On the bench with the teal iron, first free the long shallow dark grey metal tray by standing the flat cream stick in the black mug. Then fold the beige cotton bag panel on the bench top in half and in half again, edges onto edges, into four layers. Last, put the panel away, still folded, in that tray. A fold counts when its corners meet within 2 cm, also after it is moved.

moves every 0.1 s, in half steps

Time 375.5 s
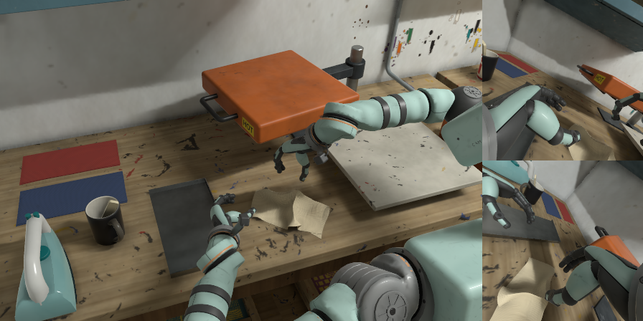C538 R528673461500600500416500554046t512510604i517569605m503568605e621630465 L498678440563526573576500435050t512492604i518429605m504429605e483665320

R512562493500470500500
R512566493500472500500e514560515
R510560494500476500500
R507548496500480500500
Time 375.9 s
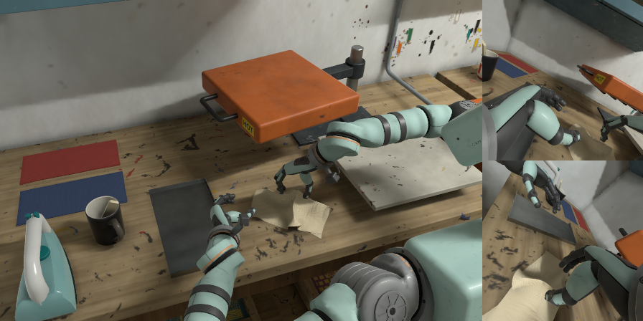C538 R530687460500600500406500535046t512510604i517569605m503568605e625641468 L498678440563526573576500435050t512492604i518429605m504429605e483665320

R505526497
hold
hold
hold
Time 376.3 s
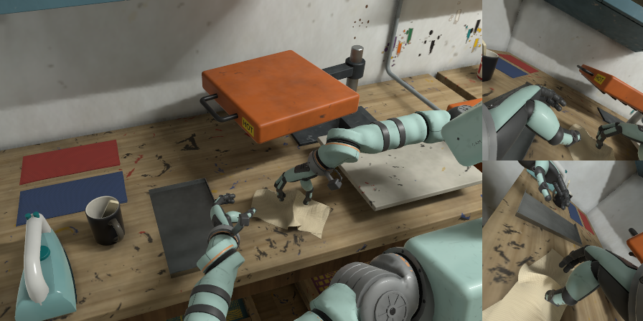C538 R531691460500600500405500531046t512510604i517569605m503568605e626643469 L498678440563526573576500435050t512492604i518429605m504429605e483665320

R503508501
R502522499500502500500
R501526497
R500524500500504500500
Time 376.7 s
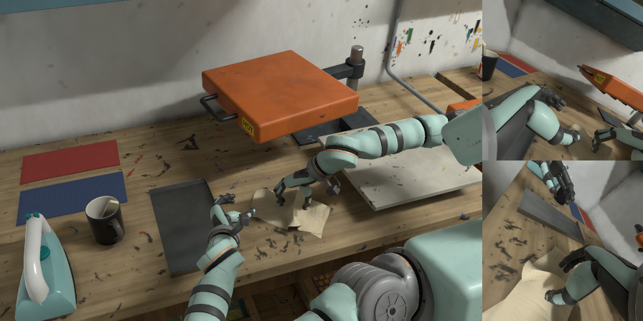C538 R530696460500600500405500532046t512510604i517569605m503568605e625646468 L498678440563526573576500435050t512492604i518429605m504429605e483665320

R502524499
R501522497500502500500
R502510499
hold
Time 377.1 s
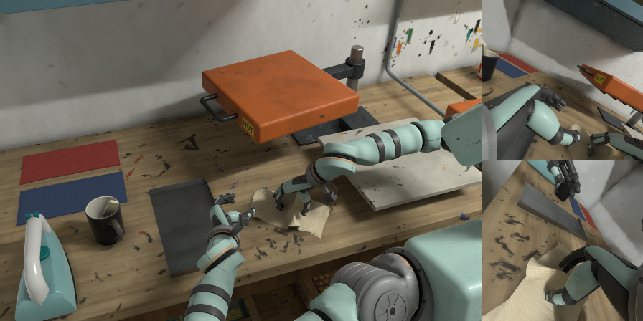C538 R530700460501600500406501533046t512510604i517569605m503568605e625648468 L498678440563526573576500435050t512492604i518429605m504429605e483665320

R503496498
hold
Rt500504500i500497500m500498500
Rt500506500i500495500m500496500
hold
Rt500505500i500495500m500496500
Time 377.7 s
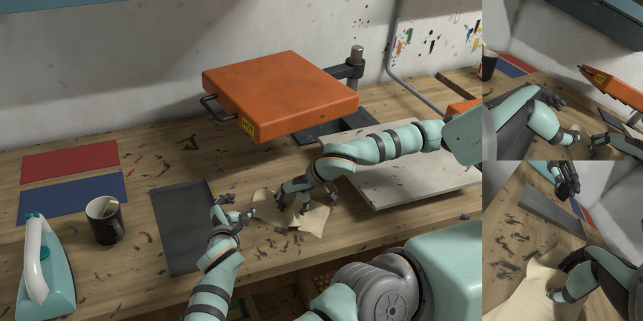C538 R530700460500600500406500533037t512515604i517564605m503564605e625648468 L498678440563526573576500435050t512492604i518429605m504429605e483665320

Ri500495500m500496500
Rt500503500i500495500m500496501
Rt500503500i500496500m500496501
Rt500503500i500496500m500496500
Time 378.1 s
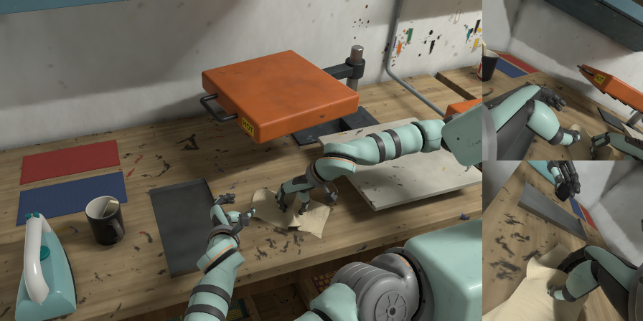C538 R530700460500600500406500533028t512519604i517559605m503560605e625648468 L498678440563526573576500435050t512492604i518429605m504429605e483665320

Rt500504500i500496500m500495500
Ri500496500m500495500
Rt500504500i500496500m500495500
Rt500504500i500495500m500495500
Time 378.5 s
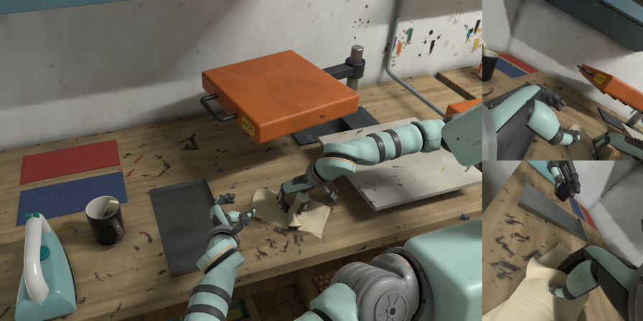C538 R530700460500600500406500533020t513522604i517555605m503554605e625648468 L498678440563526573576500435050t512492604i518429605m504429605e483665320

Rt500504500i500495500m500495500
Rt500504500i500495500m500495500
Rt500504500i500496500m500496500
Rt500504500
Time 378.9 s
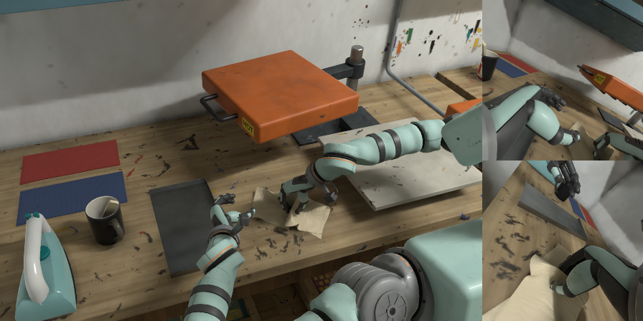C538 R530700460500600500406500533011t513526604i517549605m503549606e625648468 L498678440563526573576500435050t512492604i518429605m504429605e483665320

Rt500504500
Rt500501500
Rt500505499i500496499m500497499
Rt500508497i500494498m500496498
Ri500494498
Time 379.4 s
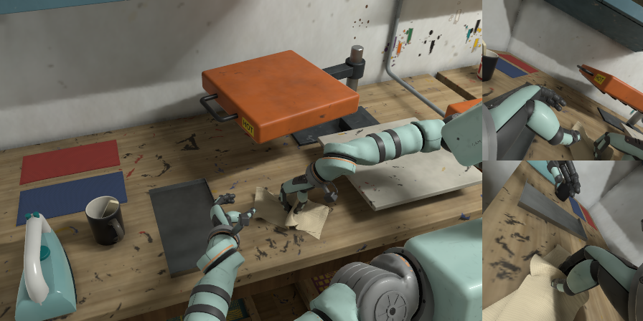C538 R530700460500600500406500533003t513531604i517546605m503546605e625648468 L498678440563526573576500435050t512492604i518429605m504429605e483665320

Rm500497499
hold
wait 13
R502478499
R500458500
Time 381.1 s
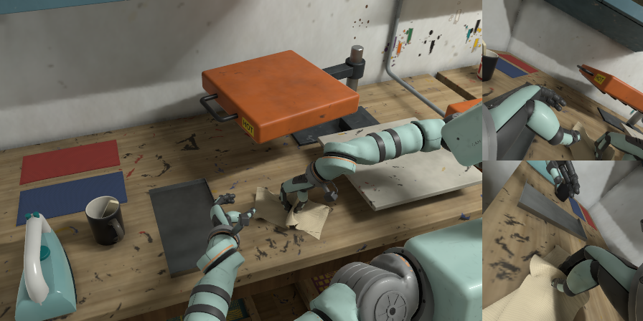C538 R530700460501600500406501533002t513530604i518545605m503545605e625647468 L498678440563526573576500435050t512492604i518429605m504429605e483665320

R498446501500504500500
R498440501500506500500e495474496
R495432503500510500500
R493428507500516500500
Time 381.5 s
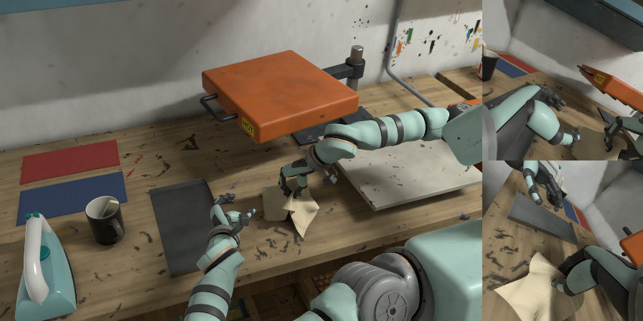C538 R529688460501600500407501537002t513530604i518545605m503545605e624640467 L498678440563526573576500435050t512492604i518429605m504429605e483665320

R491428505500520500500
R493430504500524500500
R493440504501528502500
R493450504501528502500
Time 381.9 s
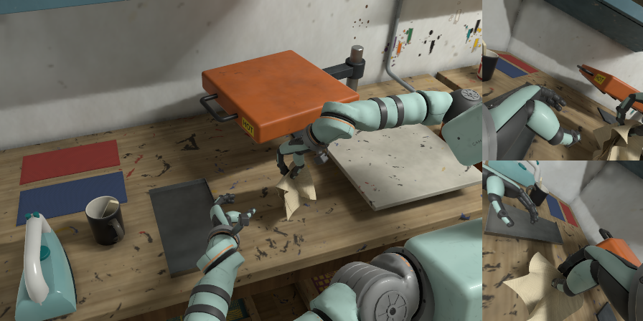C538 R527672462500600500416500554002t513530604i518545605m503545605e620629464 L498678440563526573576500435050t512492604i518429605m504429605e483665320

R493458504500528500500
R495462503500528500500
R495462503500528500500
R495460503500528500500
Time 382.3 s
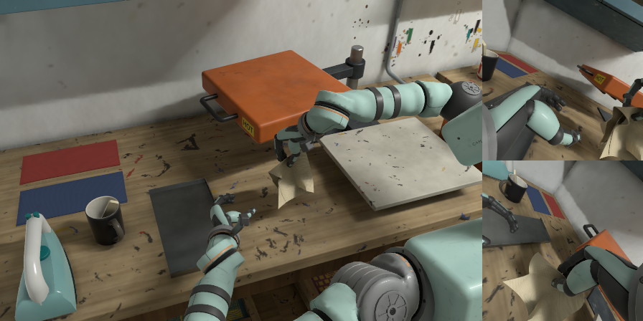C538 R525663463500600499430501571002t513530604i518545605m503545605e616622459 L498678440563526573576500435050t512492604i518429605m504429605e483665320

R495460503503528501500
R495462503503528501500
R496468505500524500500
R497476502500518500500
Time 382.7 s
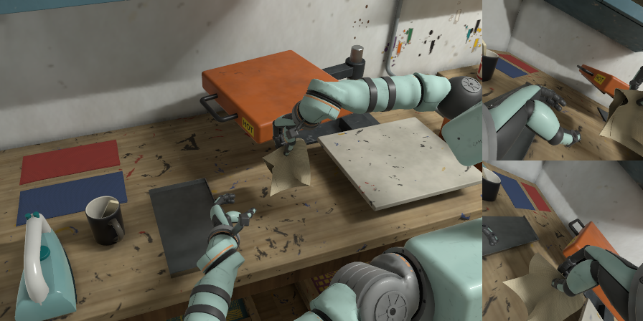C538 R523656464500600500444500583002t513530604i518545605m503545605e611616453 L498678440563526573576500435050t512492604i518429605m504429605e483665320

R500484500501510502500
hold
hold
hold
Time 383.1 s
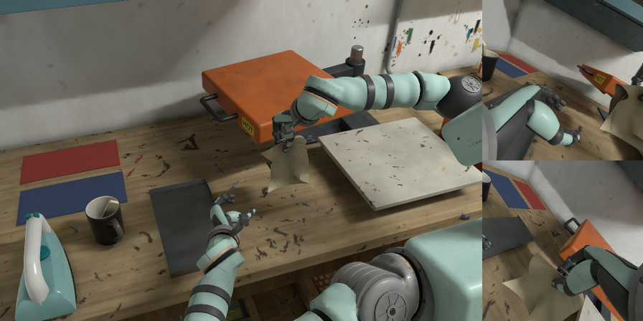C538 R522654464500600500450500586002t513530604i518545605m503545605e610615451 L498678440563526573576500435050t512492604i518429605m504429605e483665320

hold
hold
hold
hold
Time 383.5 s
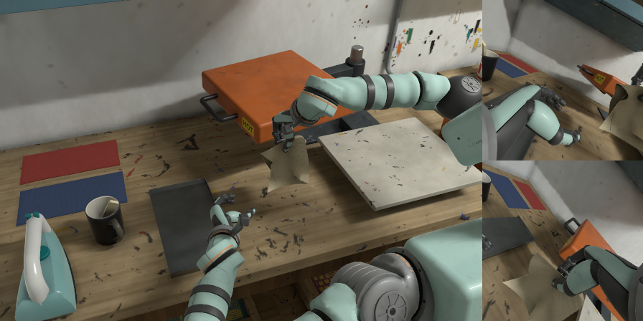C538 R522654464500600500450500586002t513530604i518545605m503545605e610615451 L498678440563526573576500435050t512492604i518429605m504429605e483665320

hold
hold
R521500485496500493500 L501492497501506506500
R542504469490500487500e513496511 L495490496504512514500
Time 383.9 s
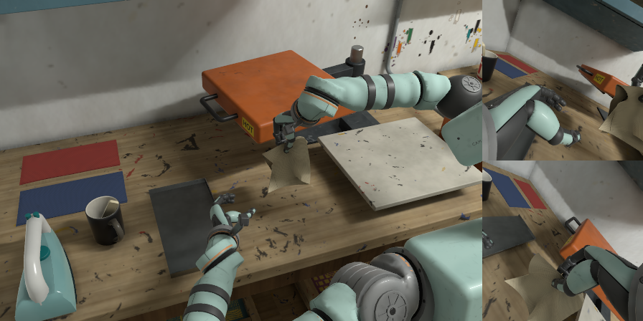C538 R524654463502600499450502586002t513530604i518545605m503545605e610614451 L498677440564527572575502433050t512492604i518429605m504429605e483662320

R559508459485500483500e525496518 L492490495504516521500
R571510452483500480500 L492488495504520526500
R575512447482500478500 L492486495505522527500
R574514445481500477500 L490486495505522527500
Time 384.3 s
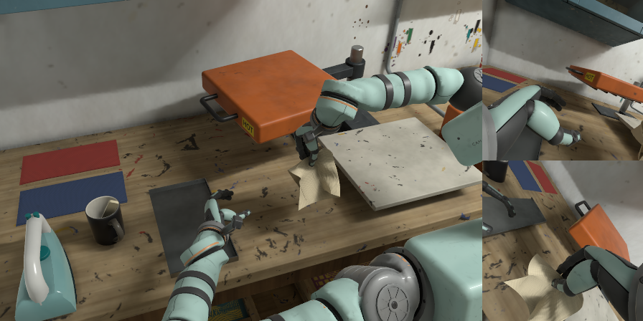C538 R538657453515598487451519585002t513530604i518545604m503545605e617612456 L495676439568537564562517424050t512492604i518429605m504429605e480647323

R570516446481500477500 L490486495505522527500
R568518447479500478500 L492486495505522527500
R566520448480500479500 L492486495505522527500
R565522449482500478500e510514513 L491486494505522527500
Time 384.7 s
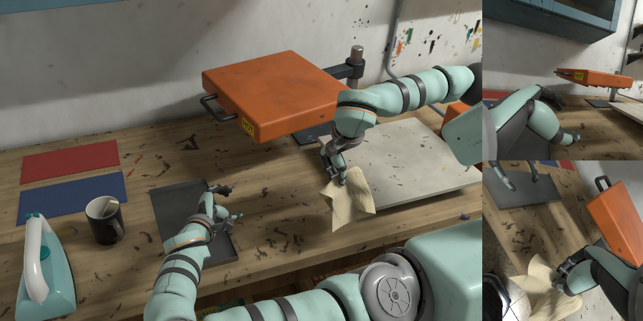C538 R554662441530592474455538581002t513530604i518545604m503545605e622611458 L493674438569549553543531415050t512492604i518429605m504429605e479636327

R562524448482500478500e506520513 L491486494505522527500e497490514
R559528447483500480500 L492486495505524527500e496500512
R553536453484500482500 L494488494505522527500e496502512
R545546463485500483500 L497492495505522527500
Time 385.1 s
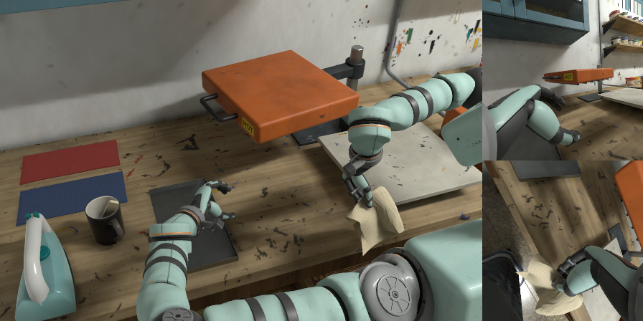C538 R566669429543582463462554575002t513530604i518544604m503545605e624617462 L491672437566562544520542411050t512492604i518429605m504429605e479635329

R529554478491500489500 L501494494503522528500
R514560489496500493500 L506496494504522530500
R504560495497500495500 L507500493505522527500
R497558502 L509502492505522527500
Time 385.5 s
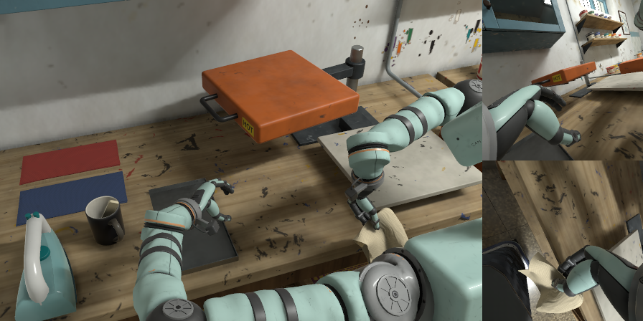C538 R570682426548577459466560572002t513530604i518544604m503545605e622625464 L491673436557574535495546412050t512492604i518429605m504429605e478633332

R487548510 L512504493505524527500
R477536516 L513504494505524527500
R470524521 L512502493505522527500
R469516522 L512502493505522527500
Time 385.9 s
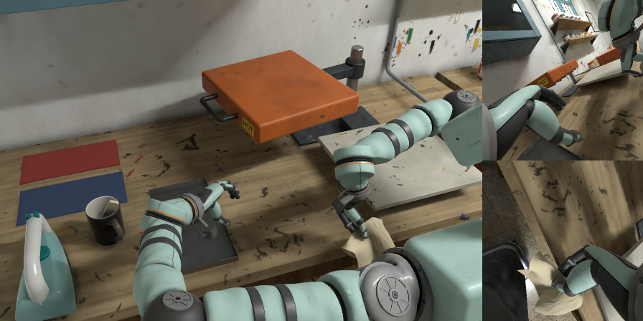C538 R566691429549577459466560572002t513530604i518544604m503545605e619631463 L492675434548583530472546416050t512492604i518429605m504429605e478632334

R467512523502500503500 L512504493505522527500
R468512524 L512504493505522527500
R468512524502500503500 L514504492503522528500
R469512522e481520488 L512504493504520526500
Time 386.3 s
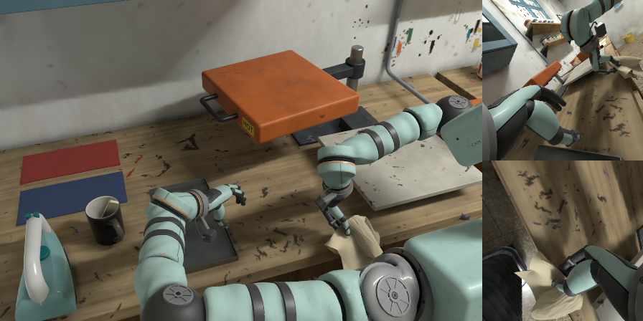C538 R557695436548578459466559573002t513530604i518545604m503545605e614633461 L494677433532591526446540426050t512492604i518429605m504429605e478631336

R469512522502500503500 L510502494503516520500
R470510521503500505500 L509500495502512515500
R472508519503500505500
R472508519505500504500 L503496498499502503500
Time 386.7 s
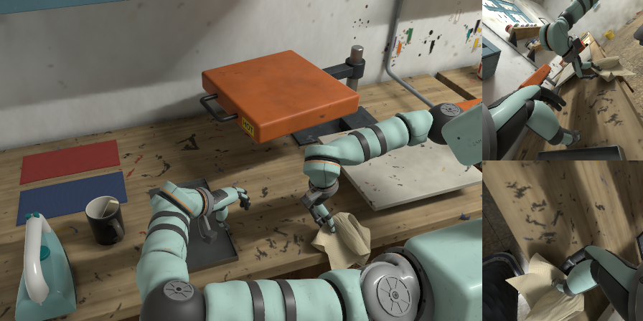C538 R550698440546579460464558573002t513530604i518545604m503545605e610636458 L495678432524594525435535432050t512492604i518429605m504429605e477629337

R472506519505500504500
R474506518504500507500
R475506517504500507500
R479504515
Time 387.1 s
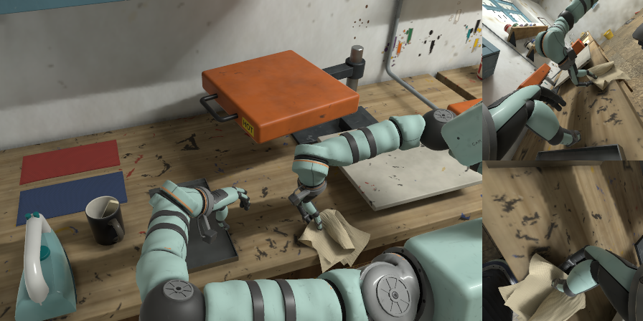C538 R543700445543582463462554575002t513530604i518545604m503545605e606637455 L495678432523594525435534432050t512492604i518429605m504429605e477629337

R487502510502500503500
hold
hold
hold
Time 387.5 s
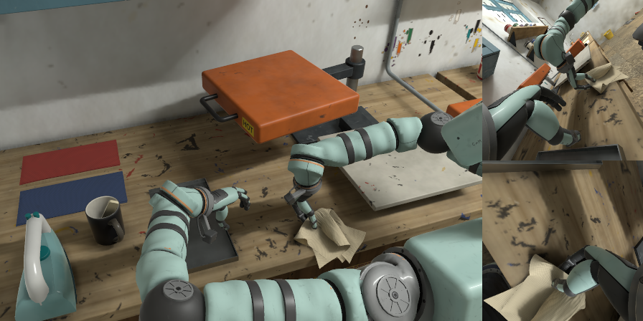C538 R541701447542583463462553576002t513530604i518545605m503545605e605638454 L495678432523594525435534432050t512492604i518429605m504429605e477629337

hold
hold
L518504491506500494500t500495500i500505500m500505500
L536512483513500487500t501494500i500503500m500502500
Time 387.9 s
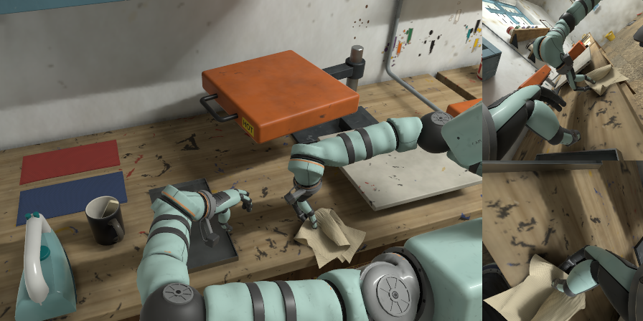C538 R541701447542583463462553576002t513530604i518545605m503545605e605638454 L496679431525593526436536432048t512491604i518430605m504430606e478630336

L553520475520500483500t500497500m500502500
L563526469522500479500t500497500i500502500m500501499
L570528469524500478500t500492499i500506500m500504499
L575530473524502478500t500498500i500501500m500501500
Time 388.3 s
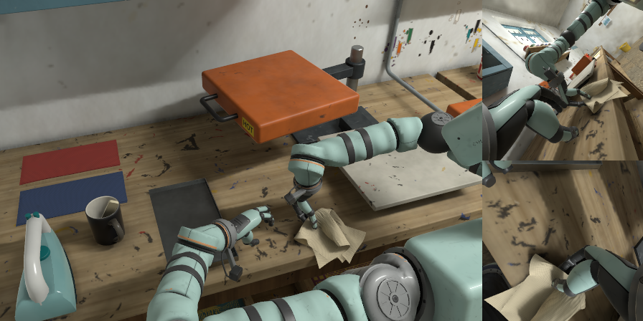C538 R541701446542583463462553576002t513530604i518545605m503545605e605638454 L509685426538583541443556440039t513485604i518434605m504433605e479638327

L578530482517502482500t500502500m500501500
L582528492510500489500i500498500
L582524504506500494500
L577520511
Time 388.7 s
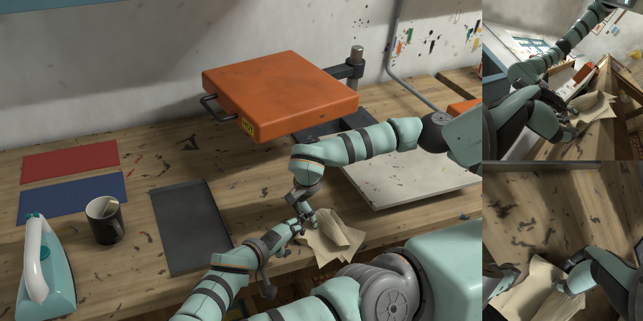C538 R541701447542583463462553576002t513530604i518545605m503545605e605638454 L527692425546574549449567446040t513487604i518434605m504434605e478649326

L570516518
L562510525
L555504529
L549502531
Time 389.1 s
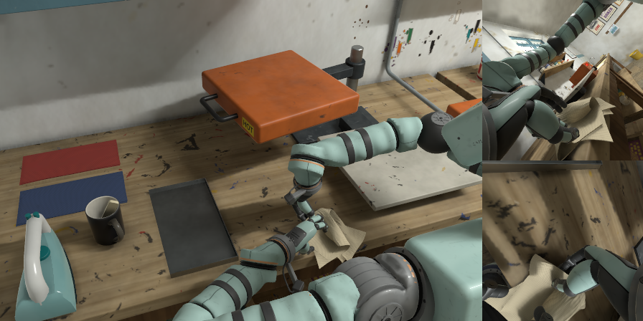C538 R541701447542583463462553576002t513530604i518545605m503545605e605638454 L543695431546574549449567446040t513487604i518434605m504434605e475657336

L546500533
L541502533
L531506523
L520510514
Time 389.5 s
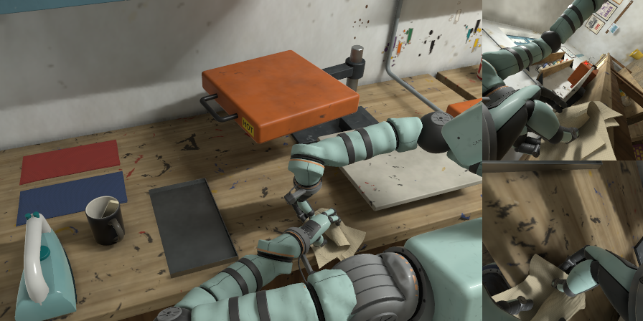C538 R541701447542583463462553576002t513530604i518545605m503545605e605638454 L550697437546574549449567446040t513487604i518434605m504434605e473663348

L514512508
L509512504
L498506497
L487500489
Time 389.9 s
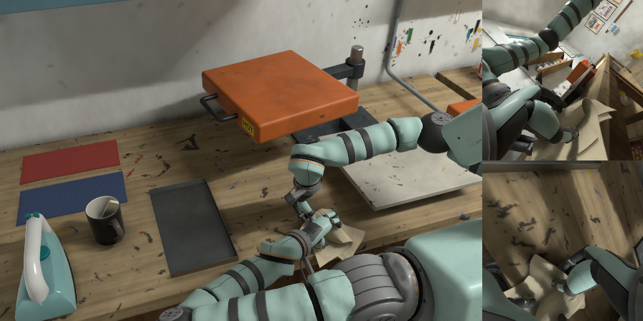C538 R541701447542583463462553576002t513530604i518545605m503545605e605638454 L551699437546574549449567446039t513486604i518434605m504434605e474666350

L481498488
L481498488
L484498489t500502501
L485496491
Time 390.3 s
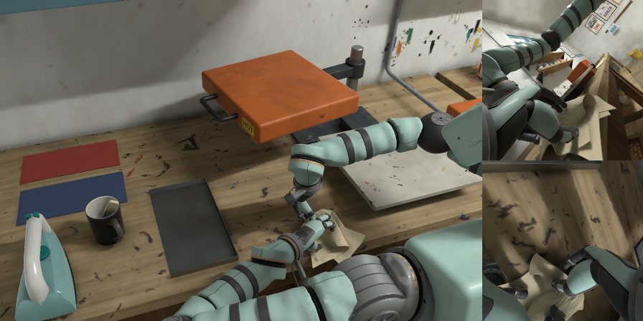C538 R541701446542583463462553576002t513530604i518545605m503545605e605638454 L546699435546574549449567446039t513486604i518434605m504434605e474663345

L489490490
L495484491t500503500
L498480492t500501500
L499480494
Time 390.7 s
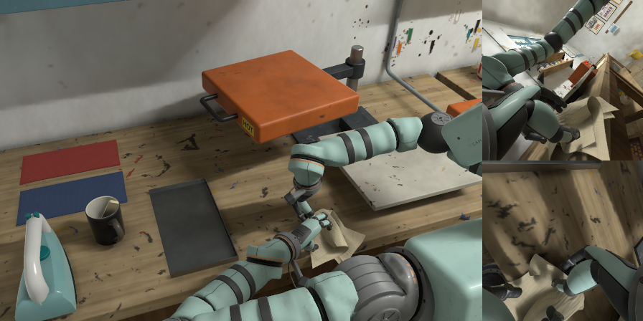C538 R541701447542583463462553576002t513530604i518545605m503545605e605638454 L544697433546574549449567446041t513488605i518434605m504434605e474660342

Lt500499499
hold
Lt500499500
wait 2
L500500477498504501500
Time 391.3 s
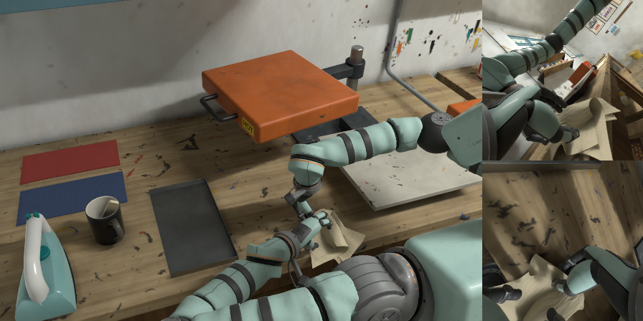C538 R541701447542583463462553576002t513530604i518545605m503545605e605638454 L544696433546574549449567446040t513487605i518434605m504434605e474659342

L498504459498508504500
L497510457498510504500
L499516463497508502500
L501520478
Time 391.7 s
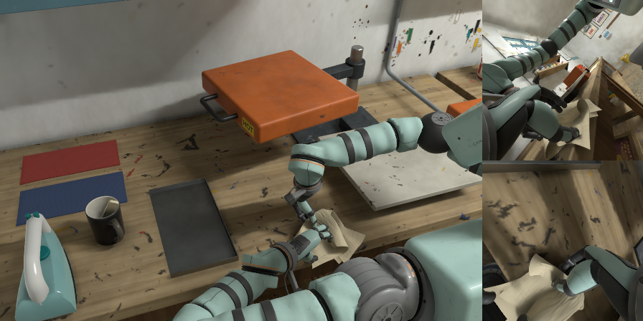C538 R541701446542583463462553576002t513530604i518545605m503545605e605638454 L543699425548576544444565448040t513487605i518434605m504434605e475655336

L503524493498502501500
L504524500
L504518500
L503510498
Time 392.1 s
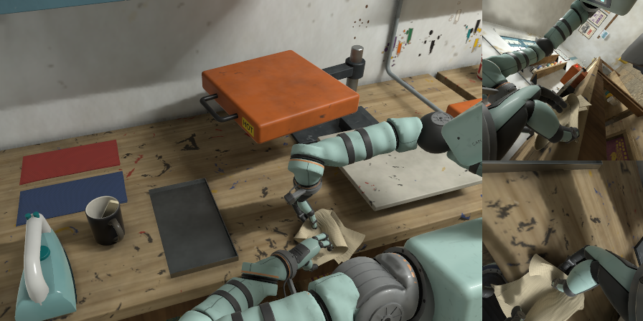C538 R541701447542583463462553576002t513530604i518545605m503545605e605638454 L544704424548576543444564448040t513487605i518434605m504434605e475659336

hold
hold
hold
L509496506
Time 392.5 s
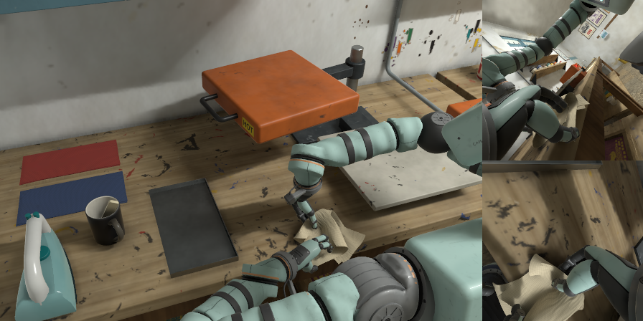C538 R541701446542583463462553576002t513530604i518545605m503545605e605638454 L544705424548577543444564448040t513487605i518434605m504434605e475659336

L514496515
L515496517
L514496515
L512492516
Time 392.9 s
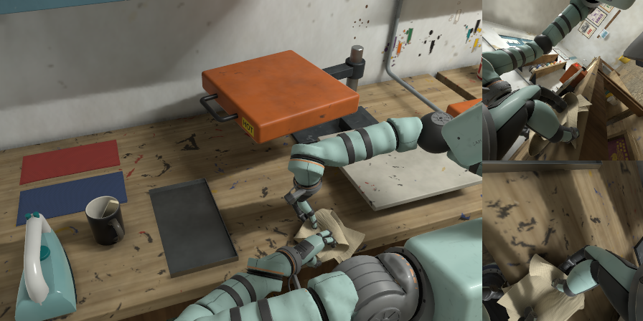C538 R541701447542583463462553576002t513530604i518545605m503545605e605638454 L547705428548577543444564448040t513487605i518434605m504434605e474661341

L513488513
L510484508
L508482505
L506486501
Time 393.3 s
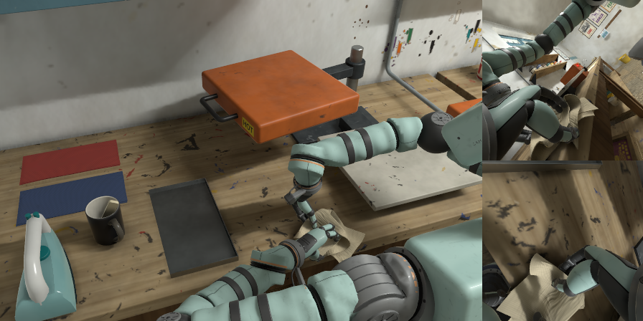C538 R541701447542583463462553576002t513530604i518545605m503545605e605638454 L548702430548577543444564448040t513487605i518434605m504434605e474660344

hold
hold
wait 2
Lt500495500i500505500m500504500
L501498497
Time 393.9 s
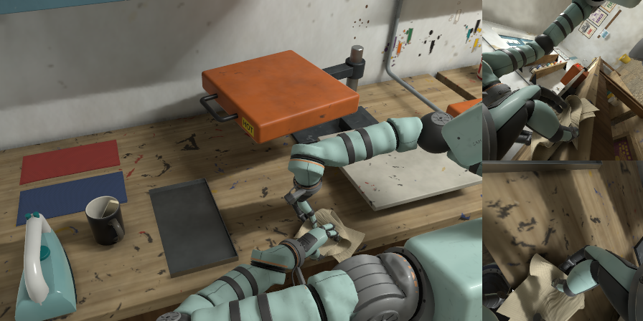C538 R541701447542583463462553576002t513530604i518545605m503545605e605638454 L548702430548577543444564448036t513485605i518436605m504436605e474660344

Lt500495500i500505500m500504500
L501498497t500495500i500505500m500504500
L501498497t500496500i500505500m500504500
L501498497t500495500i500505500m500504500
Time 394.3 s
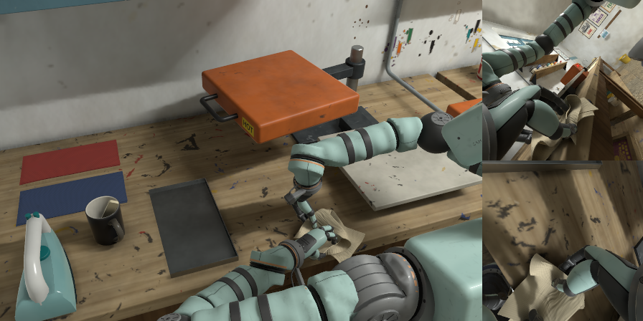C538 R541701447542583463462553576002t513530604i518545605m503545605e605638454 L548702430548577543444564448025t513480605i518443605m504441605e474660344

L500498496t500495500i500505500m500504500
Lt500495500i500505500m500504500
L501498497t500495499i500505500m500504500
L499498498t500495500i500505500m500504500
